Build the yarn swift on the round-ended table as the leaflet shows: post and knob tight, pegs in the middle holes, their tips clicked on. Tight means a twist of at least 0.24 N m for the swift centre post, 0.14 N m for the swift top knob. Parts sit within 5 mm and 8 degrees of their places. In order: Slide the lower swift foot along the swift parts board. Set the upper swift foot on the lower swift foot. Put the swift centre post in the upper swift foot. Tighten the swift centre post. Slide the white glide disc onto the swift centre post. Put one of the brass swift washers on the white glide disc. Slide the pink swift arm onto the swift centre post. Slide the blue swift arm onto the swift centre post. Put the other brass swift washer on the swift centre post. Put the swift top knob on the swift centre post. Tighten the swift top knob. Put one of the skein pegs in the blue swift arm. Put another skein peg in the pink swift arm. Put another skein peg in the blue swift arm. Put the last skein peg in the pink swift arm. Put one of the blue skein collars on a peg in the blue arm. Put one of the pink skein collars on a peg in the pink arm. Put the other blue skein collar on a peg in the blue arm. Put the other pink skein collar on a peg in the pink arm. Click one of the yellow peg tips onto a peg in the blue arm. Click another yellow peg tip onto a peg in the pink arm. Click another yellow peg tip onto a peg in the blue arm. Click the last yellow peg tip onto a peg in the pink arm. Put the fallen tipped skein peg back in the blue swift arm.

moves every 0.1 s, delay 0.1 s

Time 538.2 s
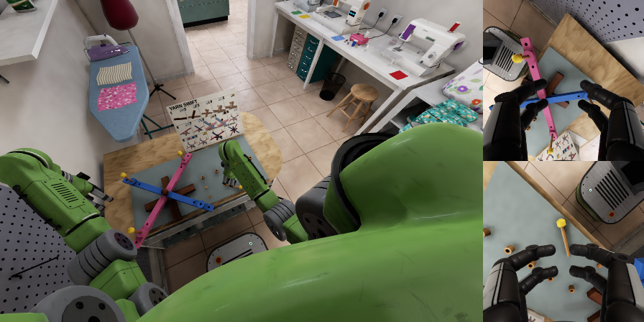C559 R486691335501600500465500406016t518483630i518515630m482515631r482485630e530628272 L362646295500600500413500549050t518533646i518467647m482467647r482533646e417606246

R501524497500492500500i500501500m500501500
R500521498500492501500r500498500
R500516499500494501500
R501511499501496500500r500499500
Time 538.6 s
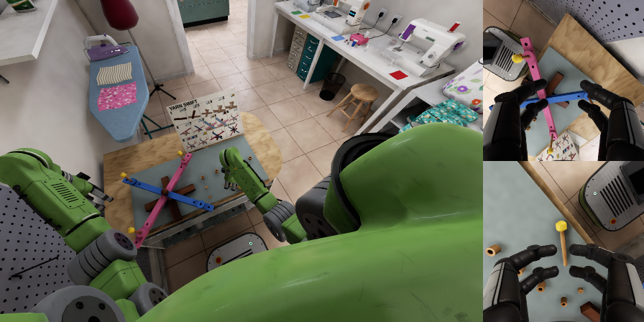C559 R486700334500600500476500403016t518484631i518516630m482516630r482484630e530630272 L362646295500600500413500549050t518533646i518467647m482467647r482533646e418606246

R501510499501496500500
R501510499500496500500
R501507499
hold
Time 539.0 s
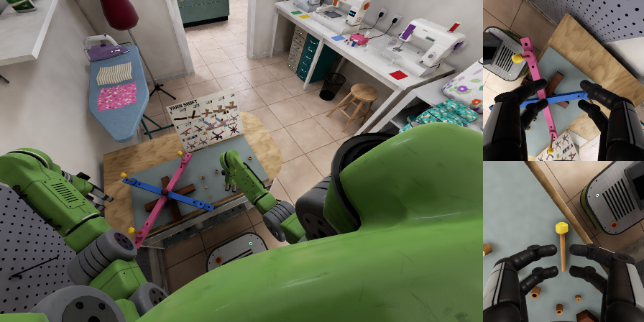C559 R486704334501600500481500402016t518484631i518516630m482516630r482484630e530631272 L362646295500600500413500549050t518533646i518467647m482467647r482533646e418606246

hold
hold
R501507500500499501500
R500515501
R500520500
